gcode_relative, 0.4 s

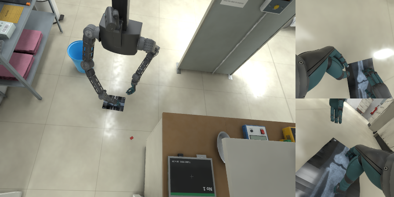R 348 7 11, 0 1 -100, -5 100 1, 96, tips 16 -15 120, 21 105 122, 4 110 121, -12 115 117. L 219 138 90, 59 -66 -47, 1 -58 81, 16, tips 15 -31 124, 21 -62 126, 4 -63 125, -13 -62 122. Base. Camera 1106 244 1910, -43 6 -90, -16 98 15

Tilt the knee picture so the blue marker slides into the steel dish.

T1 G91 G1 X-0.4 Y-1.0 Z3.8 A1.5 B0.2 C-0.2 S96.0
T1 M100 (thumb) -0.7 -14.3 -3.5
T1 M100 (index) 0.2 8.8 -2.1
T1 M100 (middle) 0.2 4.7 -0.8
T2 G91 G1 X7.0 Y0.9 Z2.1 A0.4 B3.4 C-0.5 S5.0
T2 M100 (thumb) 0.0 -5.0 0.0
T2 M100 (index) -0.1 6.1 0.0
T2 M100 (middle) 0.0 5.0 0.0
T2 M100 (ring) -0.1 5.2 -0.3
